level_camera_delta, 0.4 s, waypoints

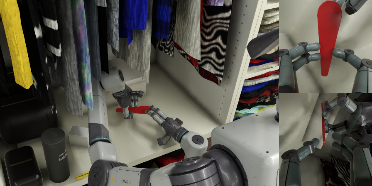R 82 838 990, -69 -4 73, -33 -88 -35, 27, tips 0 -22 145, 12 22 146, -12 22 146. L 7 859 1033, 34 89 31, -14 37 -92, 22, tips 0 22 129, 12 -18 130, -12 -16 130. Camera 910, 2 60 80, 100 -4 0

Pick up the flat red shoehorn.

R482500518501499500489t500508498i500493498m500493498 L500500500500500500485t500486492i500512495m500511495
